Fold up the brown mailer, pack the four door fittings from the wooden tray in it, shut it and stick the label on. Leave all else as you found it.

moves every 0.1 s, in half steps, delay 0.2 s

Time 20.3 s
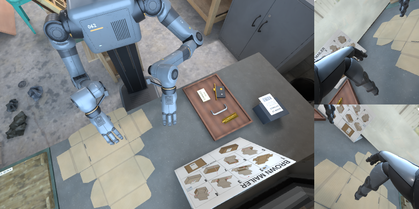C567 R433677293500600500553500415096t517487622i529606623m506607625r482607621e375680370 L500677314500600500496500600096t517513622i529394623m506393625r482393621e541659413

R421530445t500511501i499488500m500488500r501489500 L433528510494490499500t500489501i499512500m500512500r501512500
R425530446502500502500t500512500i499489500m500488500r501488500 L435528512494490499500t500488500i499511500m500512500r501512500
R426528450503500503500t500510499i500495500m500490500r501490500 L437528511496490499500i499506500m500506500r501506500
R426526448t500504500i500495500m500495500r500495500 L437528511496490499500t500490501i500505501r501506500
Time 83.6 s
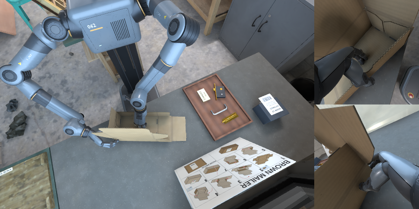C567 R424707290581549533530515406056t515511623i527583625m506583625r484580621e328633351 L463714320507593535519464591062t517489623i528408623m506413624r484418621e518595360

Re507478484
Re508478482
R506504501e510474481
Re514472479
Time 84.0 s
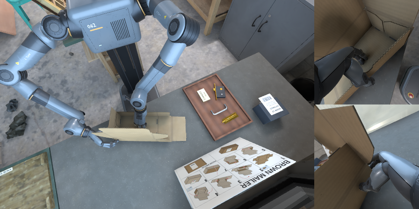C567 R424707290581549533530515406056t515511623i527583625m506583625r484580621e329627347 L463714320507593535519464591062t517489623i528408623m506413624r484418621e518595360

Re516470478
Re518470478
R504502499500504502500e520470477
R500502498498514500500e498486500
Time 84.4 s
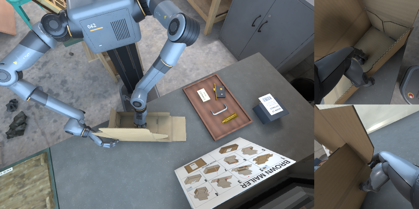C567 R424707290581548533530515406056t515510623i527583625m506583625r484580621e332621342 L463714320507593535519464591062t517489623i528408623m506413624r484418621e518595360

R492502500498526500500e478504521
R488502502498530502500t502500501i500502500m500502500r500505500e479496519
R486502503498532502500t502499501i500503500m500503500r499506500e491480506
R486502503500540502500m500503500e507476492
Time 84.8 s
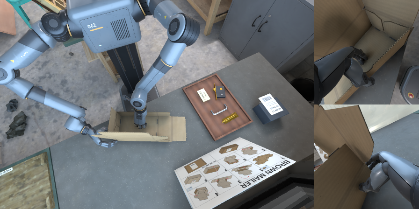C567 R423707290584549523518514403057t515509623i527583625m506583625r484580621e332617342 L463714320507593535519464591062t517489623i528408623m506413624r484418621e518595360

R485502505500546502500t502498500
R485502505498550502500t503499500
R489502506497552505500
R494498511490546510500
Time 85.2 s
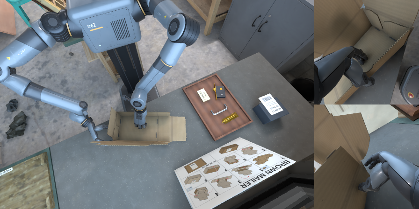C567 R420706291587549496488513402061t516507624i527586625m506585625r484586621e332613342 L463714320507593535519464591062t517489623i528408623m506413624r484418621e518595360

R502492518479536517500
R507486531470526523500t503502500
R511480541463518526500e526532480
R510478539456502526500t503497500
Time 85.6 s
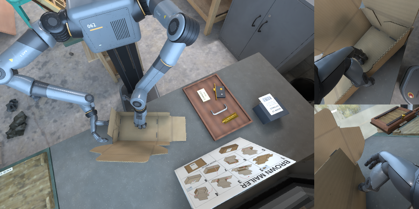C567 R417705294577553464458499409060t516509624i527586625m506586625r484586621e334614340 L463714320507593535519464591062t517489623i528408623m506413624r484418621e518595360

R512480526453488520500t503495500
R512484520453484518500
R514486517452482516500t502494500
R515488513452480516500t502493500e515522493
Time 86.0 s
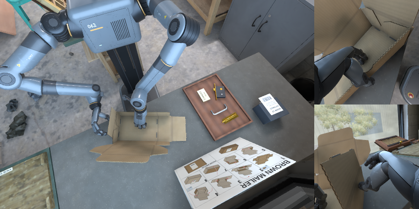C567 R418700301568551447462462415057t517512624i527586625m506586625r484586621e338620337 L463714320507593535519464591062t517489623i528408623m506413624r484418621e518595360

R518490508457482517500t502493500
R515494503471488510500t502493500
Rt503493500
Rt503493500
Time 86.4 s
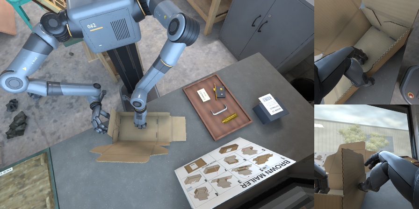C567 R420697303569542441480432429059t516510623i527586625m506586625r484586621e340625337 L463714320507593535519464591062t517489623i528408623m506413624r484418621e518595360

hold
R508504498500500500500t504493500
R510504498t504492500e483518518
Re463530538
Re459536548
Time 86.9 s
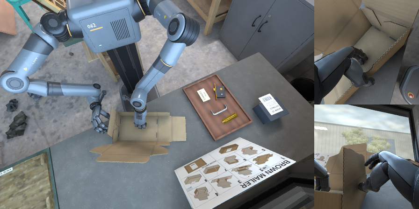C567 R420697303569541441482430431060t516509623i527586625m506586625r484586621e340625337 L463714320507593535519464591062t517489623i528408623m506413624r484418621e518595360

R510504498e462538551
Rt505492500e466540552
Re472540551
R512502499e476540552
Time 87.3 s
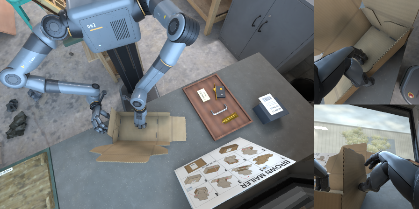C567 R420697303569541441482430430060t516508623i527586625m506586625r484586621e331631346 L463714320507593535519464591062t517489623i528408623m506413624r484418621e518595360

Re479542556
Re483544557
Rt506492500e486546560
R512504498e491548563
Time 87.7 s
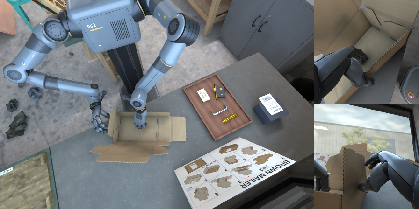C567 R420697303569542441483430430061t515508623i527586625m506586625r484586621e324638358 L463714320507593535519464591062t517489623i528408623m506413624r484418621e518595360

Rt507492500e496550566
R512502498499502496500e500552569
Rt508493500e506554574
R514504497e513554579
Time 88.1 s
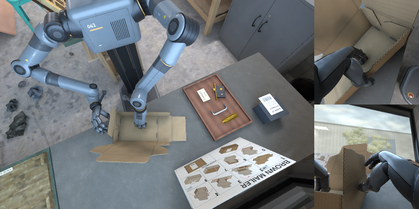C567 R420697303569542441483430430061t515507623i527586625m506586625r484586621e321645371 L463714320507593535519464591062t517489623i528408623m506413624r484418621e518595360

R514504497e520556584
Rt509495500e528558586
R512504498e537558588
R511502496t510496501e549556588
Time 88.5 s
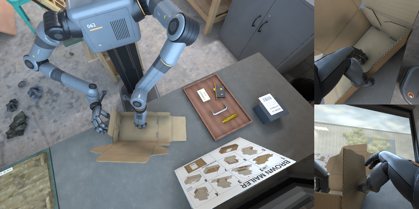C567 R420696303569541441483430431063t515506623i527586625m506586625r484586621e322655388 L463714320507593535519464591062t517489623i528408623m506413624r484418621e518595360

Re559554586
Re566550580
R514504497t511499500e573546573
R513502495e572538560
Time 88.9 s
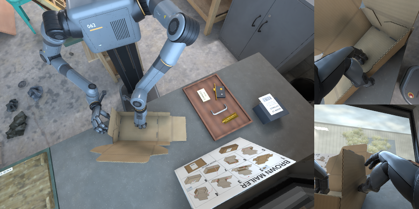C567 R420696303569542441483430430064t515505624i527586625m506586625r484586621e330665406 L463714320507593535519464591062t517489623i528408623m506413624r484418621e518595360

R511504496t511500500e551524536
R512504498t511502500e525512513
Re513506501
R512502498499502496500t511503501
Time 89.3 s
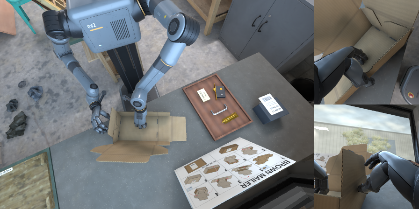C567 R419697303569542441483430430065t516504623i527586625m506586625r484586621e342671418 L463714320507593535519464591062t517489623i528408623m506413624r484418621e518595360

Rt511503501
R511504496503504495500t511504501
R509506494513506493500t511505500e541516528
R507510492518508490500t510506500e574522550
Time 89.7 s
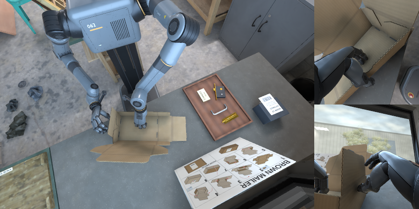C567 R419697303569542441483430431065t517504624i527586625m506586625r484586621e342671418 L463714320507593535519464591062t517489623i528408623m506413624r484418621e518595360

R507504492518510488500e533510522
R505504495518510488500t509506500e440482458
R501506494522510487500t508506500e407466426
R496514489534514485500
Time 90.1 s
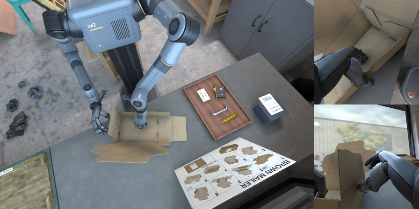C567 R419698303568544442476439425063t519506624i527586625m506586625r484586621e349673424 L463714321507593535519464591062t517489623i528409623m506413624r484418621e518595360

R495520485545518482500t506504500
R496522480551518481500t503503500
R497524476549518481500t501502501
R500522473537508482500t500501501e477478429
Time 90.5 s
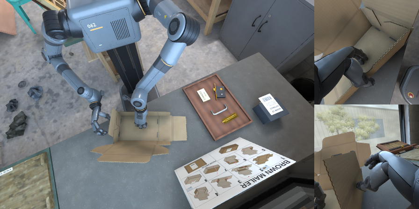C567 R417700301568551447461464415059t523510623i527586625m506586625r484586621e331666408 L463714321507593535519464591062t516490623i528409623m506413624r484418621e518595360

R505518476527498484500t499499501e466454409
R507518476523494485500t499498500e459412366
R505518474521494485500t499497500e470380341
R493522467521494485500t500496500e493380358
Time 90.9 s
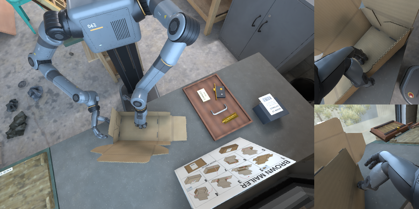C567 R417703297574554459456492411057t520512624i527586625m506586625r484586621e324658390 L463714321507593535519464591062t516490623i528410623m506413624r484418621e518595360

R480524461521496485500t500496500e508404400
R462524465514498491500e504440452
R448520474t499498499
R459514470498486502500
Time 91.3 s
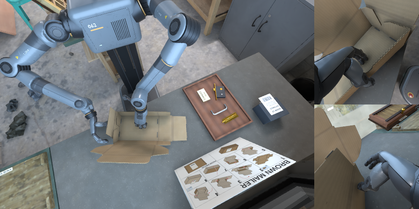C567 R415707291582550470460510409061t519508624i527586625m506586625r484586621e321634362 L463714320506593536519464591062t517490623i528410623m506413624r484418621e518595360

R486508454491466504500t499500500
R502506442486452503500
R510506443486446503500t499501500
R517506455493446504500
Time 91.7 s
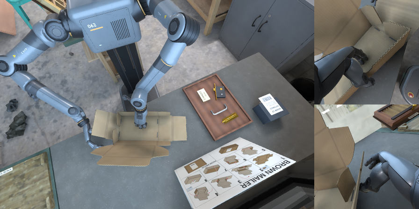C567 R409709284585549483477506403062t518507623i527586625m506586625r484586621e320630361 L463714321507593536519464591062t517490623i528410623m506413624r484418621e518595360

R523506473501450506500e533558491
R541504481506452507500
R560502483509454506500
R549500488507470503500
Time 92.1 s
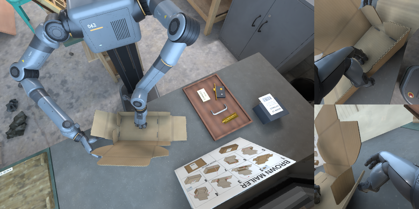C567 R413710277584552516517503402061t517508623i527586625m506586625r484586621e326643360 L463714321507593535519464591062t517490623i528410623m506413624r484418621e518595360

R522502495502488502500
hold
R500502498
hold
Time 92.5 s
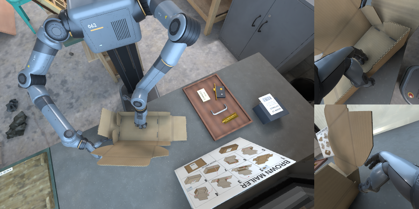C567 R421710276578552534535507407061t516507623i527586625m506586625r484586621e334647353 L463714320507593535519464591062t517490623i528410623m506413624r484418621e518595360

R502502498e500512510
Rt501501501e507534523
R502500498e513550532
R503500495e520554535
